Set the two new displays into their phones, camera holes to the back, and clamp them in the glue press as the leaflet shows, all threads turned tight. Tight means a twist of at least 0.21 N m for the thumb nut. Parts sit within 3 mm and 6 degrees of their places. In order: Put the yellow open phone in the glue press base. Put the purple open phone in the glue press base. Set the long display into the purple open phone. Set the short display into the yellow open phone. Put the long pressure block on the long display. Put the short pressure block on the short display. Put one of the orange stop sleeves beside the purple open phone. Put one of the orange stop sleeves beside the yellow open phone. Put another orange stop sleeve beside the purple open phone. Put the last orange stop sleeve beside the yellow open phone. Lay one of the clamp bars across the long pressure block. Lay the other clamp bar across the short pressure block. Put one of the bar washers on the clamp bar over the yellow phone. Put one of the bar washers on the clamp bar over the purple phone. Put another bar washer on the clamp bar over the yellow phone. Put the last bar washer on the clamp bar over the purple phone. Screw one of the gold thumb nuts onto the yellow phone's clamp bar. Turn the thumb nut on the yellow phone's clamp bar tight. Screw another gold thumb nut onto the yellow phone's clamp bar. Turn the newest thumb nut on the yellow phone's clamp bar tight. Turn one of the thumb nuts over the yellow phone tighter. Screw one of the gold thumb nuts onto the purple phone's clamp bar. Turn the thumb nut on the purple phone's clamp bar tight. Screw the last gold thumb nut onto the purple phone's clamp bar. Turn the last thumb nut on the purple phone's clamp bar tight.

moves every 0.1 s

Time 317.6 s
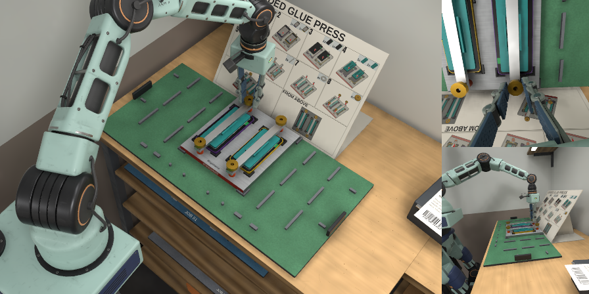C552 R526768499500600499412500547028e461663453

hold
hold
hold
R500498500
R500490500
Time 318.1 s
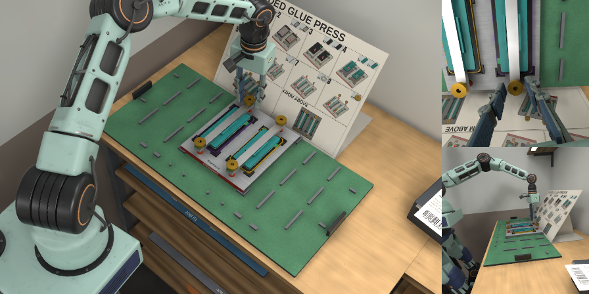C552 R526768499500600499412500548039e461663453

R499481499500499500500
R495480495500494500500
R490485489500487500500
R482492479500476500500
R473497468500465500500
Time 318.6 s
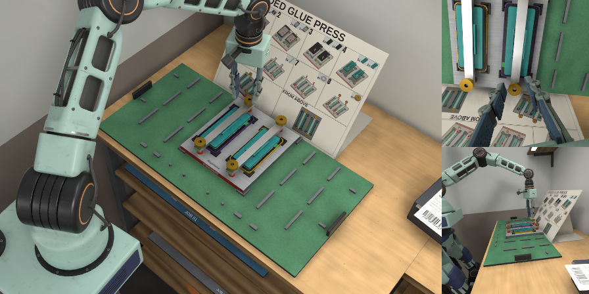C552 R522760494500600500404500529039e457653449

R464499460500456500500
R461499455500450500500
R460499454500448501500
R462500456499451501500
R469501464499460501500
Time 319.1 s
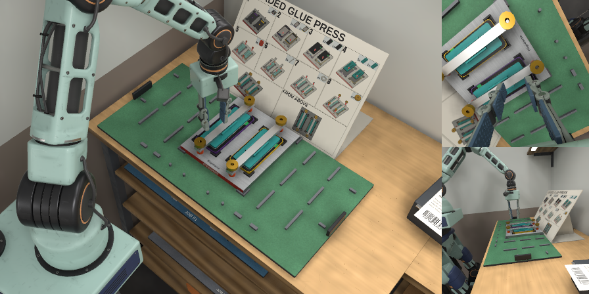C552 R501760470501600501417501444039e450631430

R477503474499471501500
R488510485499483501500
R495516493499493501500
R499516498
R500512500499500500500
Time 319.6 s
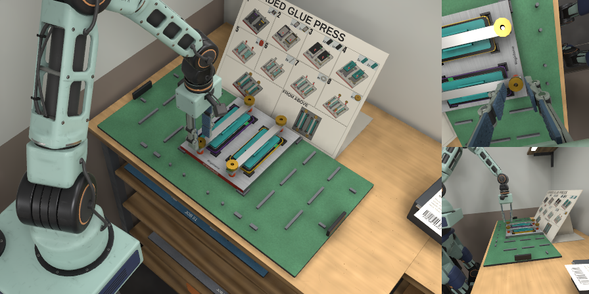C552 R494766462499600501438500422039e452629426

R500506500
hold
R500500500
hold
R500500500500500500461
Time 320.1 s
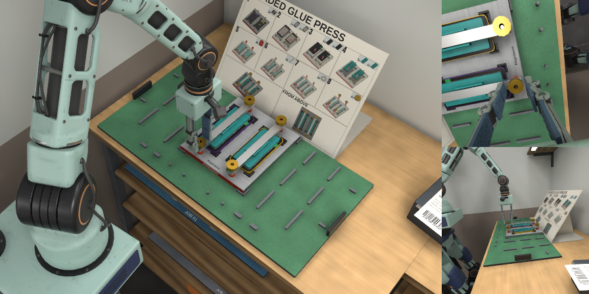C552 R494767463500600500438500422039e452630427

R500500500
hold
hold
R500500501500501500500
R500500501500505500500
